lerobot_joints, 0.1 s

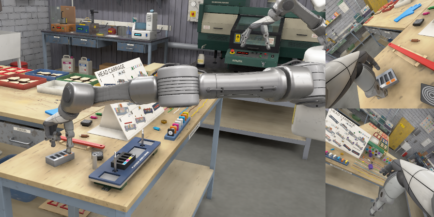R joints 7 99 35 118 -82 90 -145, 414 -381 360, 0 0 -100, 100 0 0, 104, tips 9 -10 133, 25 112 135, 7 113 135, -11 113 131. L joints 71 68 -85 70 86 -37 21, 789 508 57, -1 -1 -100, -100 3 1, 43, tips 12 -10 134, 16 -91 136, 7 -47 80, -11 -43 71. Torso joints 690. Base. Camera -17 1237 551, 47 -83 -31, -86 -51 5
{"right_j1.pos": 6.6, "right_j2.pos": 99.1, "right_j3.pos": 34.7, "right_j4.pos": 118.2, "right_j5.pos": -82.3, "right_j6.pos": 90.0, "right_j7.pos": -145.2, "right_grip.pos": 100, "right_thumb_x.pos": 8.8, "right_thumb_y.pos": -10.0, "right_thumb_z.pos": 133.1, "right_index_x.pos": 24.9, "right_index_y.pos": 112.2, "right_index_z.pos": 134.9, "right_middle_x.pos": 6.5, "right_middle_y.pos": 112.7, "right_middle_z.pos": 135.3, "right_ring_x.pos": -11.4, "right_ring_y.pos": 113.1, "right_ring_z.pos": 131.3, "left_j1.pos": 71.5, "left_j2.pos": 68.0, "left_j3.pos": -84.5, "left_j4.pos": 70.2, "left_j5.pos": 86.3, "left_j6.pos": -37.0, "left_j7.pos": 21.2, "left_grip.pos": 41, "left_thumb_x.pos": 12.0, "left_thumb_y.pos": -10.3, "left_thumb_z.pos": 134.1, "left_index_x.pos": 16.2, "left_index_y.pos": -90.8, "left_index_z.pos": 135.7, "left_middle_x.pos": 6.7, "left_middle_y.pos": -47.2, "left_middle_z.pos": 79.7, "left_ring_x.pos": -10.7, "left_ring_y.pos": -43.3, "left_ring_z.pos": 70.9, "t1.pos": 690.2, "forward.pos": 0.0, "left.pos": 0.0, "turn_left.pos": 0.0}

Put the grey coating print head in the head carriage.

{"right_j1.pos": 6.6, "right_j2.pos": 99.0, "right_j3.pos": 34.9, "right_j4.pos": 118.3, "right_j5.pos": -82.2, "right_j6.pos": 90.2, "right_j7.pos": -145.2, "right_grip.pos": 100, "right_thumb_x.pos": 8.8, "right_thumb_y.pos": -9.9, "right_thumb_z.pos": 133.1, "right_index_x.pos": 24.9, "right_index_y.pos": 112.2, "right_index_z.pos": 134.9, "right_middle_x.pos": 6.5, "right_middle_y.pos": 112.7, "right_middle_z.pos": 135.4, "right_ring_x.pos": -11.4, "right_ring_y.pos": 113.0, "right_ring_z.pos": 131.4, "left_j1.pos": 70.4, "left_j2.pos": 66.7, "left_j3.pos": -84.3, "left_j4.pos": 68.3, "left_j5.pos": 86.0, "left_j6.pos": -35.6, "left_j7.pos": 20.4, "left_grip.pos": 41, "left_thumb_x.pos": 12.3, "left_thumb_y.pos": -10.3, "left_thumb_z.pos": 134.1, "left_index_x.pos": 16.1, "left_index_y.pos": -90.7, "left_index_z.pos": 135.7, "left_middle_x.pos": 6.7, "left_middle_y.pos": -47.2, "left_middle_z.pos": 79.8, "left_ring_x.pos": -10.7, "left_ring_y.pos": -43.3, "left_ring_z.pos": 71.0, "t1.pos": 690.3, "forward.pos": 0.0, "left.pos": -0.1, "turn_left.pos": 0.0}
